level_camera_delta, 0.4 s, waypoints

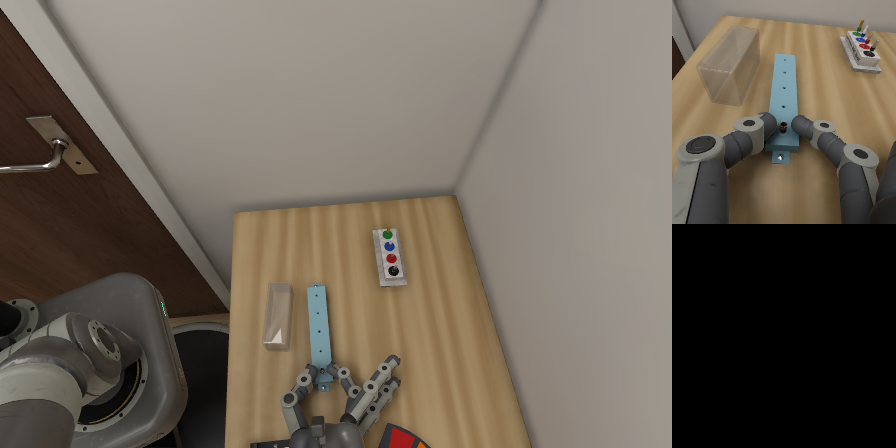R -20 727 114, -7 42 90, 99 -4 10, 14, tips 0 -20 175, 30 123 159, 0 18 178, -30 125 157. Camera 763, 0 87 50, 100 0 0

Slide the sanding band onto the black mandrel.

R500500500500500500487t500507500i500502498m500493500r500500500
